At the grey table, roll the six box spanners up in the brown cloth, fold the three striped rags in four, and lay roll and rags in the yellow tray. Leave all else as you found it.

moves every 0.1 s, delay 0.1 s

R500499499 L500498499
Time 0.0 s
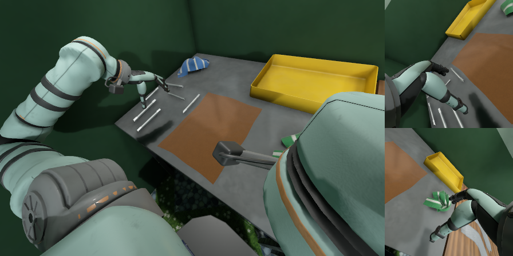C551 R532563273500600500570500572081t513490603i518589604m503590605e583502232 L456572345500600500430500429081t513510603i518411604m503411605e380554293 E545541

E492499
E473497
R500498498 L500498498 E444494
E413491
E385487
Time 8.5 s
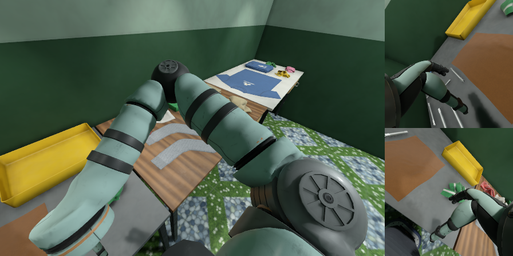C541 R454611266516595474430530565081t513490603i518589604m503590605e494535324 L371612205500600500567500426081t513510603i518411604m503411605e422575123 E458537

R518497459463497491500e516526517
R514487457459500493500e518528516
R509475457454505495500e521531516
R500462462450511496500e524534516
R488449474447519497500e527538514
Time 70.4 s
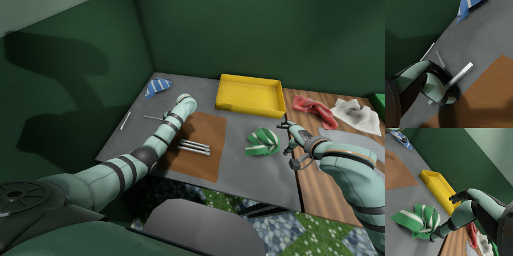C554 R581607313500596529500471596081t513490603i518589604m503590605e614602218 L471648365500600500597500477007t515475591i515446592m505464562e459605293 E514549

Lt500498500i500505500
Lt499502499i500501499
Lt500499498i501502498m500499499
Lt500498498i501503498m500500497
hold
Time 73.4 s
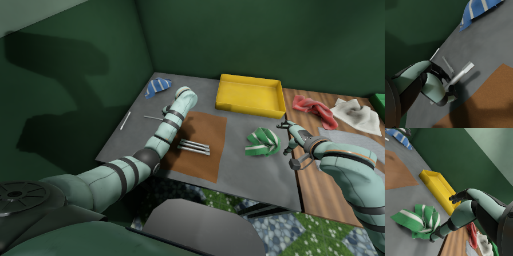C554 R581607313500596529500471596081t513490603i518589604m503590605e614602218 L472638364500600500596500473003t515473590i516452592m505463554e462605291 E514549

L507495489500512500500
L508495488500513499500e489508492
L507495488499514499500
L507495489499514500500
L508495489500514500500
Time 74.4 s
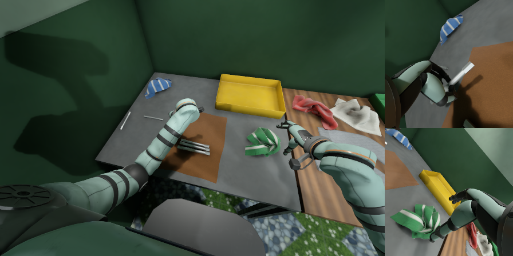C554 R581607313500596529500471596081t513490603i518589604m503590605e614602218 L481634352499600500570501429003t515473590i516452592m505463554e452613281 E514549

L507495488499513499500e486502499
L507496488499513500500
L508497488500514500500
L508498488500514500500
L507499488500513500500
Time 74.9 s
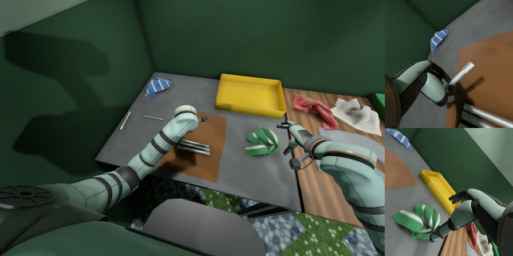C554 R581607313500596529500471596081t513490603i518589604m503590605e614602218 L486633346500600500549500413003t515473590i516452592m505463554e444615280 E514549

L507500488500513499500
L508500488499514499500
L508501487499514500500
L507501487500514500500e484496503
L507501488500514499500e483495504
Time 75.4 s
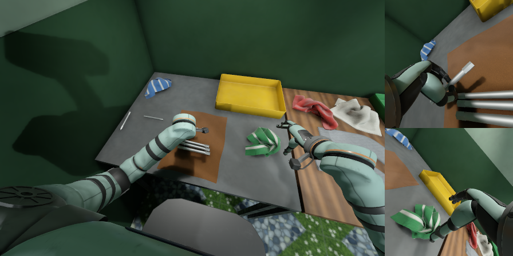C554 R582607313500596529500471596081t513490603i518589604m503590605e614602218 L491634338499600500521500402003t515473591i516452592m505463554e435614279 E514549

L508500488500513499500t501496498e486496504
L508500487500513500500
L508501487500514500500
L507501488499514500500
L507500488499514499500
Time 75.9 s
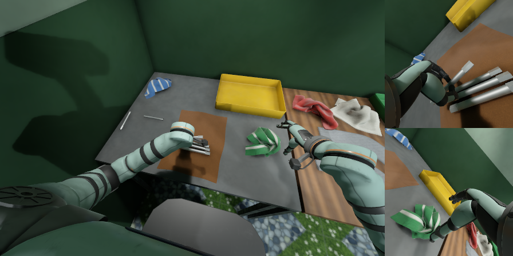C554 R582607313500596529500471596081t513490603i518589604m503590605e614602218 L495635332500600500497500400003t515473590i516452592m505463554e429612280 E514549

L508501487500514499500
L508504489500512500500
L508507491500509500500
L506510493500506500500
L504511495500504500500
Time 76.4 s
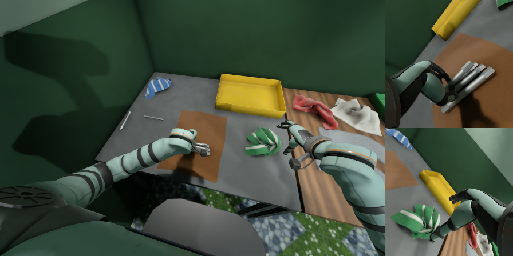C554 R582607313500596529500471596081t513490603i518589604m503590605e614602218 L500639326499600500475500403003t515473590i516452592m505463554e425610282 E514549

L501510497
L500507499e497497502
L500504500
L499502500
L499501499
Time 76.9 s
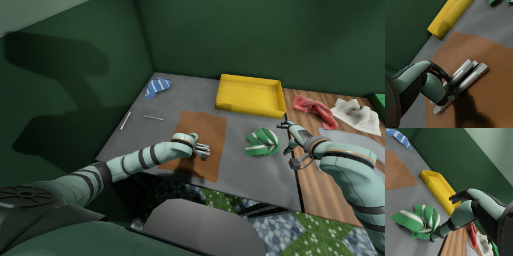C554 R582607313500596529500471596081t513490603i518589604m503590605e614602218 L501643326500600500473500404003t515473590i516452592m505463554e424610282 E514549

hold
hold
Lt501497499i500503499
Lt500499500i500501500
Lt500501500i500499500
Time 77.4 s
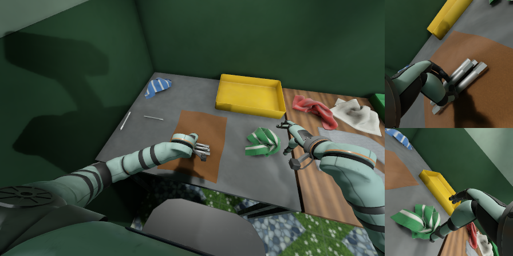C554 R582607313500596529500471596081t513490603i518589604m503590605e614602218 L501644326500600500473500404003t516473590i515452592m505463554e424610282 E514549

Lt500501500i500499500
Lt500502499i500498499
Lt500503500i500496500m500500501
Lt499505500i499492500m500501504
Lt499503500m500500505
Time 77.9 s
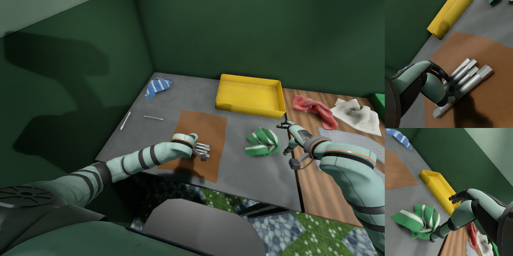C554 R582607313500596529500471596081t513490603i518589604m503590605e614602218 L501644326500600500473500404008t516476590i515448592m505463554e424610282 E514549

Li499496500m500500505
Lm500500505
hold
hold
L499496499
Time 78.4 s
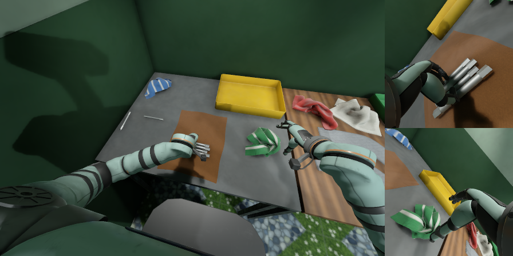C554 R582607313500596529500471596081t513490603i518589604m503590605e614602218 L501644326500600500473500404012t515478590i514443592m505464562e424610282 E514549

L499492499
L497488501
L495485503
L490484507
L484485512
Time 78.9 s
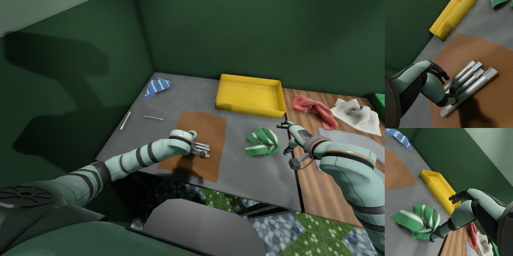C554 R582607313500596529500471596081t513490603i518589604m503590605e614602218 L499638327500600500473500404012t515478590i514443592m505464562e423610282 E514549

L477489518
L472491523500499500500
L469492526e476482508
L468493527e475480508
L468494527
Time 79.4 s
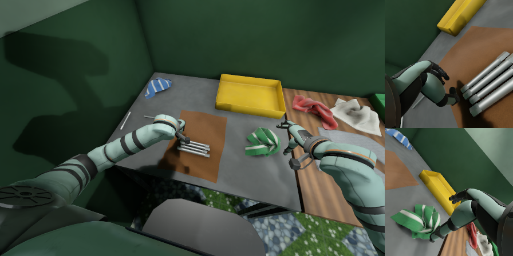C554 R582607313500596529500471596081t513490603i518589604m503590605e614602218 L485634339500600500474500403012t515478590i514443592m505464562e413603286 E514549

L468494526500499500500
L468497526
L469500526
L469503526
L469506526
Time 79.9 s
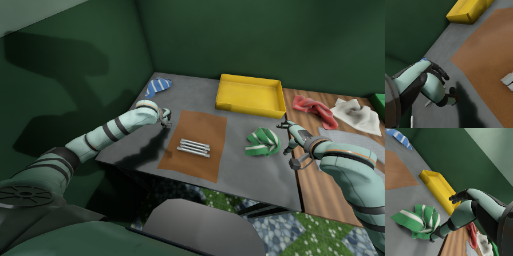C554 R582607313500596530500470596081t513490603i518589604m503590605e614602218 L468633354500600499475499403012t515478590i514443592m505464562e403593287 E514549

L469507526
L469507526
L471509525
L472510523
L477512517
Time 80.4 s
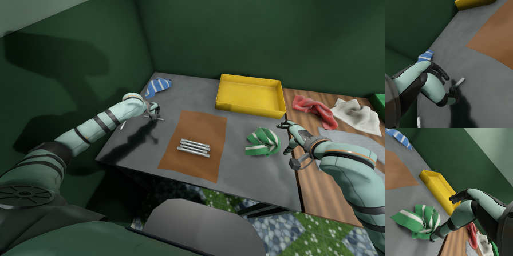C554 R582607313500596529500471596081t513490603i518589604m503590605e614602218 L451638369500600499475499403012t515478590i514443592m505464562e399589289 E514549

L484514511
L492514505
L496513501
L499510500
L500507499
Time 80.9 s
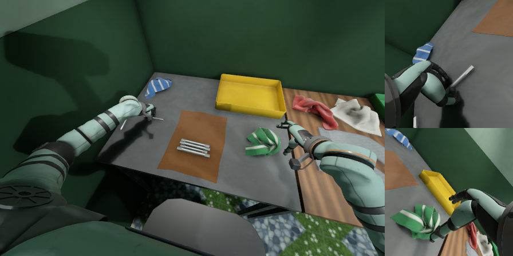C554 R582607313500596529500471596081t513490603i518589604m503590605e614602218 L445647374500600500475500403012t515478590i514443592m505464562e401590289 E514549

L500504499
L500502499
L501500499
hold
hold
hold
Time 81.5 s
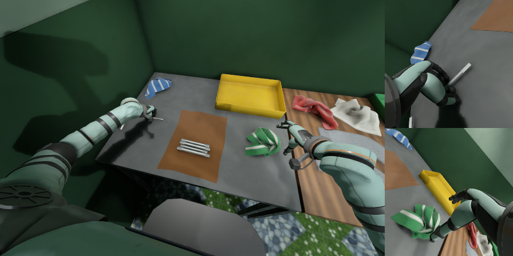C554 R582607313500596529500471596081t513490603i518589604m503590605e614602218 L445648374500600500475500403012t515478590i514443591m505464562e402591289 E514549

Lt500495500i501505500
hold
hold
Li500504500
Li500504501
Lt500499500i500504501
